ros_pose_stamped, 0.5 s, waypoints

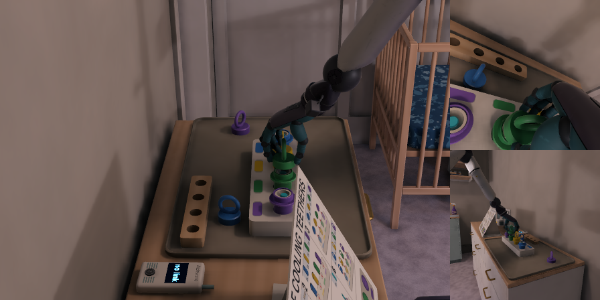R 561 111 120, 0 1 -100, 91 -41 0, 42, tips 13 20 124, 22 77 126, 4 77 125, -12 70 122, -27 72 109. Base. Camera 665 1368 839, 2 -87 -48, -100 0 -4
pose: {position: {x: 0.5611, y: 0.1105, z: 0.1198}, orientation: {x: -0.839, y: -0.545, z: -0.002, w: 0.002}}
gripper: {position: 0.0420}
thumb: {thumb_x: 0.0125, thumb_y: 0.0202, thumb_z: 0.1240}
index: {index_x: 0.0221, index_y: 0.0772, index_z: 0.1256}
middle: {middle_x: 0.0041, middle_y: 0.0771, middle_z: 0.1253}
ring: {ring_x: -0.0123, ring_y: 0.0703, ring_z: 0.1218}
little: {little_x: -0.0274, little_y: 0.0720, little_z: 0.1095}
base: {forward: 0.0000, left: 0.0000, turn_left: 0.000}

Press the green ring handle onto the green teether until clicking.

pose: {position: {x: 0.5648, y: 0.1178, z: 0.1088}, orientation: {x: -0.835, y: -0.542, z: 0.076, w: -0.055}}
gripper: {position: 0.0275}
thumb: {thumb_x: 0.0193, thumb_y: 0.0582, thumb_z: 0.1100}
index: {index_x: 0.0199, index_y: 0.0524, index_z: 0.1195}
middle: {middle_x: 0.0045, middle_y: 0.0629, middle_z: 0.1210}
ring: {ring_x: -0.0124, ring_y: 0.0703, ring_z: 0.1219}
little: {little_x: -0.0272, little_y: 0.0718, little_z: 0.1094}
base: {forward: -0.0007, left: 0.0006, turn_left: 0.000}
